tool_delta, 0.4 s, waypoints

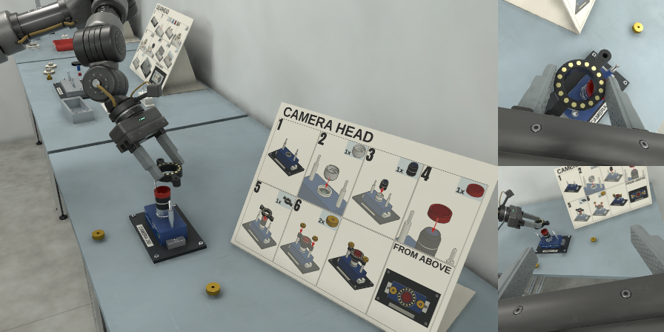R -317 241 427, 70 30 65, 67 6 -74, 110. L -166 454 886, 60 72 -35, -51 0 -86, 57. Camera 1414, 0 45 89, 100 0 0

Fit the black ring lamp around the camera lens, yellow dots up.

R500500500 L499529511497500502490
